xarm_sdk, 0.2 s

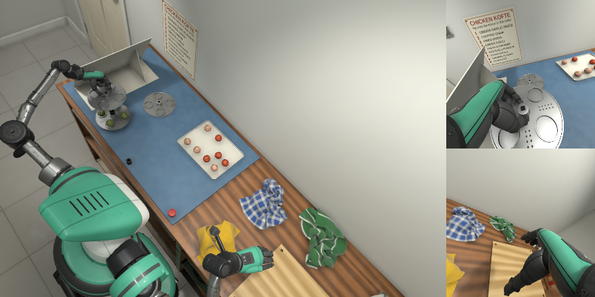R 378 -387 304, 21 -11 -97, 88 -41 24, 96, tips 15 -12 123, 21 106 124, 4 106 125, -13 107 122, -28 104 102. L 390 592 215, 8 -42 -90, -99 -16 -1, 12, tips 15 -28 124, 15 -65 126, 6 -45 63, -10 -42 56, -22 -42 51. Base. Camera 67 -382 1354, 42 31 -85, 74 -66 13
right.set_servo_cartesian([378.4, -387.1, 304.0, 166.3, 0.3, 65.0])
right.set_gripper_position(850)
right.move_thumb(15.0, -12.0, 123.1)
right.move_index(21.1, 105.7, 124.2)
right.move_middle(4.0, 106.2, 125.3)
right.move_ring(-12.5, 106.7, 121.6)
right.move_little(-28.1, 104.4, 102.2)
left.set_servo_cartesian([389.9, 592.3, 215.5, -179.2, -25.5, -81.4])
left.set_gripper_position(105)
left.move_thumb(15.0, -27.8, 124.3)
left.move_index(14.9, -64.8, 125.6)
left.move_middle(6.3, -44.6, 62.6)
left.move_ring(-10.4, -42.0, 55.9)
left.move_little(-21.9, -42.0, 51.3)
base.move(0.0, 0.0, 0.0)

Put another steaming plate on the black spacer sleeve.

right.set_servo_cartesian([378.2, -387.3, 303.9, 166.3, 0.3, 65.0])
right.move_thumb(14.9, -11.9, 123.1)
left.set_servo_cartesian([389.0, 592.2, 211.1, -179.2, -25.5, -81.3])
left.set_gripper_position(0)
left.move_thumb(17.0, -47.6, 118.4)
left.move_index(17.7, -45.7, 118.6)
left.move_ring(-10.6, -42.2, 55.6)
left.move_little(-21.2, -41.1, 52.0)
base.move(-0.1, 0.1, 0.0)
